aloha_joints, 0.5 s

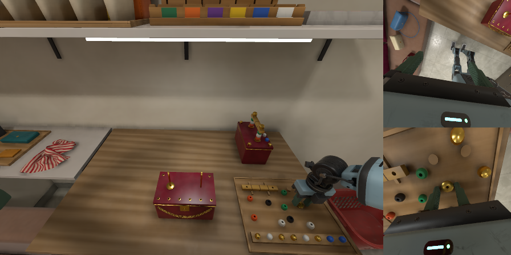R joints 77 75 -88 97 -102 64 -147, 397 -477 807, -1 0 -100, -15 -99 0, 36. L joints 132 69 -75 130 -56 112 -111, 289 301 1205, 0 0 -100, 0 -100 0, 110. Torso joints 475. Base. Head -7 37. Camera 153 -11 1409, 79 -10 -61, -12 -99 0
[2.312, 1.207, -1.314, 2.273, -0.985, 1.951, -1.940, 1.00, 1.339, 1.303, -1.537, 1.688, -1.777, 1.118, -2.564, 0.32, 0.475, 0.000, 0.000, 0.000, -0.121, 0.650]

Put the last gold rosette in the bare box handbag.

[2.312, 1.207, -1.315, 2.273, -0.985, 1.951, -1.940, 1.00, 1.330, 1.297, -1.539, 1.679, -1.782, 1.107, -2.563, 0.32, 0.475, 0.000, 0.000, 0.000, -0.122, 0.650]
